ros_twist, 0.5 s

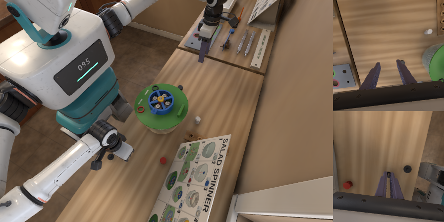R 335 -147 43, 0 0 -100, -100 -2 0, 10. L 430 410 202, 0 0 -100, 5 -100 0, 54. Base. Camera 594 -219 745, -26 44 -86, 87 49 -1

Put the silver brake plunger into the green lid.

right_twist: {linear: {x: -0.015, y: 0.106, z: 0.191}, angular: {x: 0.00, y: 0.00, z: 0.00}}
right_gripper: {position: 0.000}
left_twist: {linear: {x: 0.000, y: 0.000, z: 0.000}, angular: {x: 0.00, y: 0.00, z: 0.00}}
left_gripper: {position: 0.054}
cmd_vel: {linear: {x: 0.000, y: 0.000}, angular: {z: 0.000}}
